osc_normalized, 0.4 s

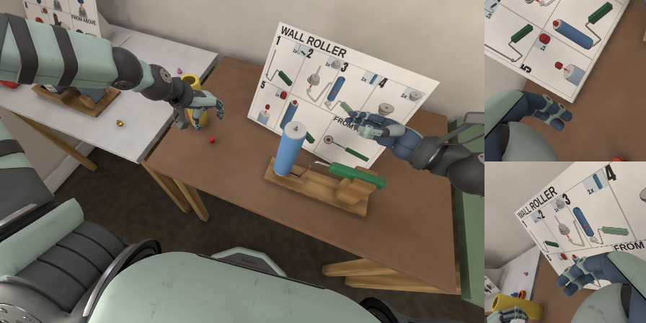R 446 -147 254, 2 100 4, 87 0 -50, 46, tips 13 10 105, 20 69 105, 6 69 106, -8 34 55. L 484 201 119, -1 0 -100, -78 62 1, 60, tips 12 -3 105, 20 -75 105, 5 -76 105, -8 -34 55. Base. Head 13 61. Camera 117 15 597, 47 11 -87, 23 -97 0

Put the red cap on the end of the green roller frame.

[0.000, 0.000, 0.000, 0.000, 0.000, 0.000, -0.14, 0.000, 0.000, 0.000, 0.000, 0.000, 0.000, 0.000, 0.000, 0.000, 0.000, 0.000, 0.000, 0.014, 0.051, -0.220, 0.004, -0.010, 0.030, -0.49, 0.000, 0.000, 0.000, 0.000, 0.000, 0.000, 0.000, 0.000, 0.000, 0.000, 0.000, 0.000, 0.000, 0.000, 0.000, 0.000, 0.000]
